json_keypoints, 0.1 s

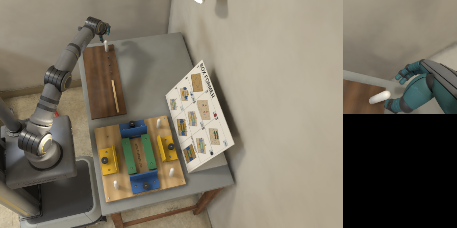R 409 542 117, 0 0 -100, 53 85 0, 42, tips 12 12 105, 20 67 105, 6 67 105. Base. Camera 354 -593 1375, 20 44 -88, 97 -24 9
{"arm": {"points": [409.3, 542.3, 237.0, 392.6, 515.9, 117.0, 425.5, 568.5, 116.9], "thumb": [12.4, 12.2, 104.6], "index": [20.1, 66.8, 105.5], "middle": [5.9, 66.8, 105.4]}, "base": [0.0, 0.0, 0.000]}

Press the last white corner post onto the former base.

{"arm": {"points": [409.7, 541.5, 236.8, 393.1, 515.2, 116.8, 426.1, 567.9, 116.8], "thumb": [12.7, 12.9, 104.3], "index": [20.1, 66.9, 105.5], "middle": [5.8, 66.8, 105.3]}, "base": [0.2, 0.1, 0.000]}
